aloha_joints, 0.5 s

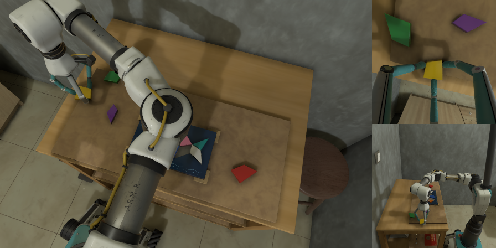R joints 104 0 -84 75 -90 96 80, 530 178 27, 0 0 -100, -100 10 0, 45, tips 0 -29 200, 25 14 200, -24 14 200. Torso joints 198. Base. Camera 292 -288 734, 37 15 -92, 44 -90 3
[1.812, 0.004, -1.473, 1.306, -1.564, 1.673, 1.402, 0.26, 0.000, -0.029, 0.200, 0.025, 0.014, 0.200, -0.024, 0.014, 0.200, 0.198, 0.000, 0.000, 0.000]

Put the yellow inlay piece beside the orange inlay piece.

[1.837, 0.014, -1.454, 1.310, -1.543, 1.697, 1.342, 0.16, 0.000, -0.023, 0.199, 0.019, 0.010, 0.199, -0.018, 0.010, 0.198, 0.198, 0.000, 0.000, 0.000]
